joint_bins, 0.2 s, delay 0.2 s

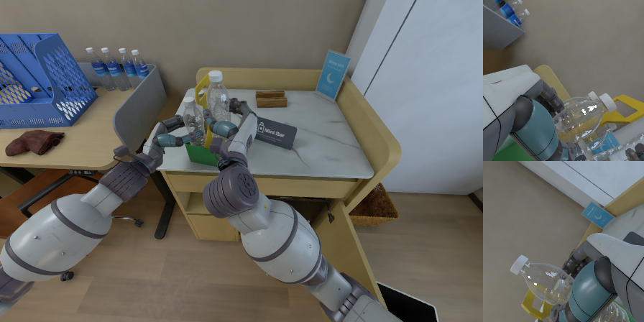R joints 46 10 -48 133 -43 -72 133, 638 84 1124, 77 63 2, 63 -77 1, 47, tips 20 22 153, 29 89 154, 6 89 154. L joints 27 50 -16 126 3 -16 135, 673 182 1031, 45 -89 1, -89 -45 -1, 47, tips 21 -23 153, 29 -91 154, 6 -90 154. Torso joints 449. Base. Head 3 49. Camera 210 4 1402, 66 3 -75, 5 -100 0

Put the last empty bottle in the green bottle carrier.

128 128 128 128 128 128 128 69 128 128 128 128 128 128 128 128 128 128 128 128 128 129 128 128 69 128 128 128 128 128 128 128 128 128 128 128 128 128 128 128
